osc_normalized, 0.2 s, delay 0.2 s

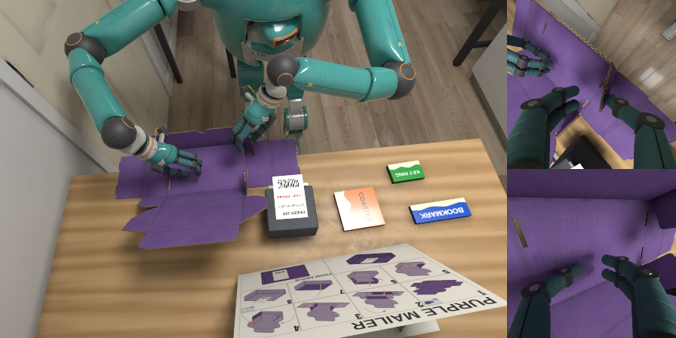R 539 -249 28, 0 46 -89, -2 89 46, 28, tips 0 -23 145, 12 23 147, -12 22 146. L 477 -86 75, 20 -43 -88, -55 69 -46, 36, tips 0 28 146, 12 -26 147, -12 -26 147. Base. Camera 921 -18 789, -45 -6 -89, 1 100 -8

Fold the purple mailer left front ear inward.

[0.000, 0.000, 0.000, 0.000, 0.000, 0.000, 0.30, 0.000, 0.000, 0.000, 0.000, 0.000, 0.000, 0.000, 0.000, 0.000, -0.007, -0.116, -0.031, 0.002, -0.041, -0.200, 0.44, 0.000, 0.000, 0.000, 0.000, 0.000, 0.000, 0.000, 0.000, 0.000, 0.000, 0.000, 0.000]
